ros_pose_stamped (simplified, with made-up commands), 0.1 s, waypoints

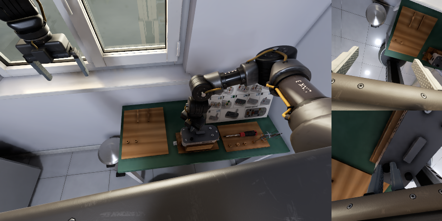R 415 -196 141, 0 0 -100, -79 -62 0, 15. L 531 253 481, 0 0 -100, 0 -100 0, 110. Base. Camera 119 -12 802, 54 -10 -84, -18 -98 0
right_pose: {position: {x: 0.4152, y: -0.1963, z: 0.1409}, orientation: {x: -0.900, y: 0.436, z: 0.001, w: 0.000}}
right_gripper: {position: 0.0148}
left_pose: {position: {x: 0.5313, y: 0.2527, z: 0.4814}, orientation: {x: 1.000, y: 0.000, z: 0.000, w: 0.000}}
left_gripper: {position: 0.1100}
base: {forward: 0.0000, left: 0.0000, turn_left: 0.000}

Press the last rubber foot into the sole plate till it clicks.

right_pose: {position: {x: 0.4142, y: -0.1960, z: 0.1350}, orientation: {x: -0.900, y: 0.437, z: -0.001, w: 0.002}}
right_gripper: {position: 0.0005}
left_pose: {position: {x: 0.5313, y: 0.2523, z: 0.4814}, orientation: {x: 1.000, y: 0.000, z: 0.000, w: 0.000}}
